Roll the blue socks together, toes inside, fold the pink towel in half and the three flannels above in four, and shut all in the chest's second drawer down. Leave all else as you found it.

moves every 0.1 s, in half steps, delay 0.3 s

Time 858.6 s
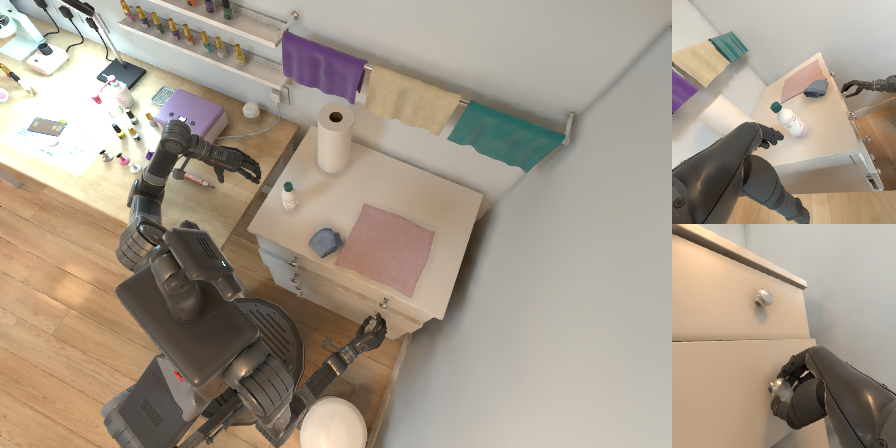C565 R552832307539534585575434492025t515528624i522568626m503568625r487563622l472565610e473787225 L435737396518598499402518505096t515512623i521394624m504394625r487393622l472396602e358754387

hold
Rt503527490m501493498
R499498492
R497498485
R492498475
R488496467
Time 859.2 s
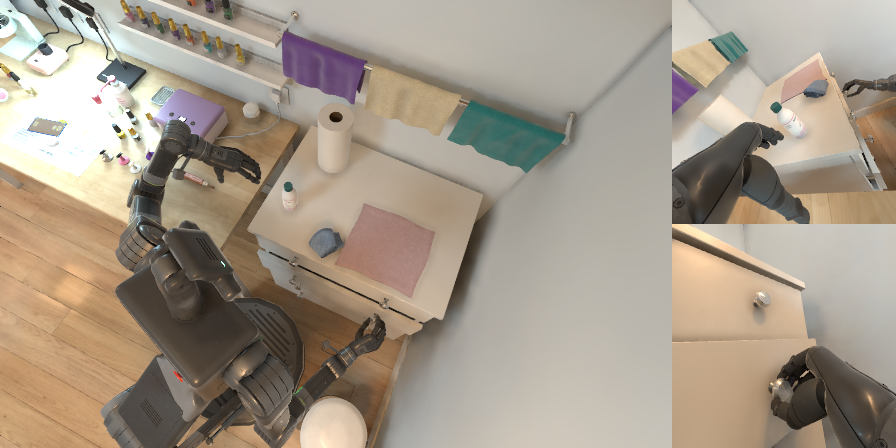C565 R551832306539535585575434492025t515528624i522568626m504568625r487563622l472565610e472787224 L435737396518598499402518505096t515512623i521394624m504394625r487393622l472396602e358754387

R484498459
R482498455
R481498454
R481496454
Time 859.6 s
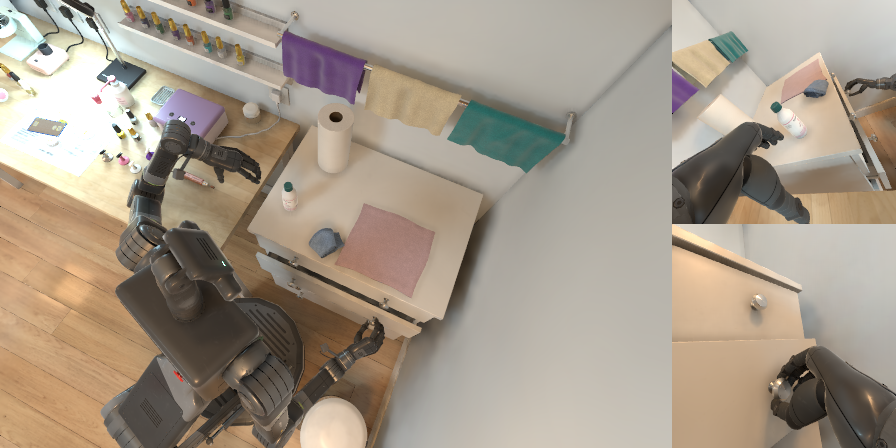C565 R550832302539535585575434492025t515528624i522568626m504568625r487563622l472565610e471786222 L435737396518598499402518505096t515512623i521394624m504394625r487393622l472396602e358754387

R481498454
R479498452
R481498451
R481498451
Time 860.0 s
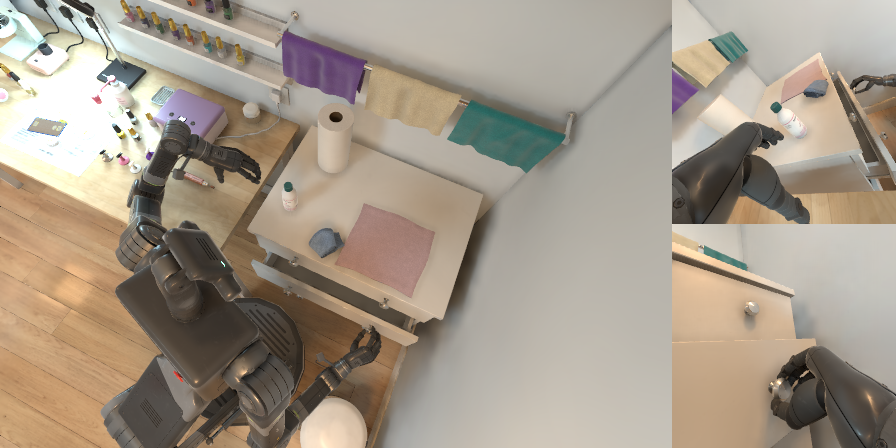C565 R546832294539535585575434492025t515528624i522568626m504568625r487563622l472565610e468784216 L435737396518598499402518505096t515512623i521394624m504394625r487393622l472396602e358754387

R481498454
R481498454
R481498454
R479498452
